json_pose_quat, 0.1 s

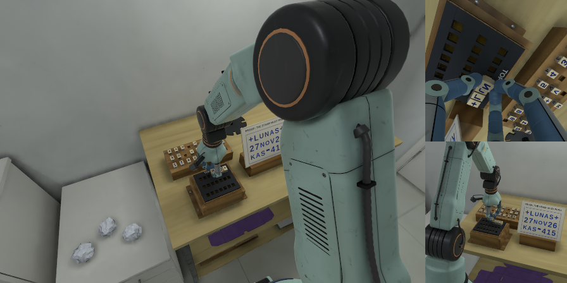R 442 8 114, 8 0 -100, 100 0 8, 12, tips 0 -30 146, 6 2 147, -6 2 147. Base. Camera 46 177 705, 63 -28 -73, -41 -91 0
{"arm": {"position": [0.442, 0.008, 0.114], "rotation": [0.028, 0.706, 0.707, 0.031], "gripper": 0.012, "thumb": [0.000, -0.030, 0.146], "index": [0.006, 0.002, 0.147], "middle": [-0.006, 0.002, 0.147]}, "base": [0.000, 0.000, 0.000]}

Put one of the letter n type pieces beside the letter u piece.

{"arm": {"position": [0.443, 0.007, 0.112], "rotation": [0.029, 0.702, 0.711, 0.027], "gripper": 0.010, "thumb": [0.000, -0.021, 0.143], "index": [-0.008, -0.004, 0.139], "middle": [0.008, -0.004, 0.139]}}
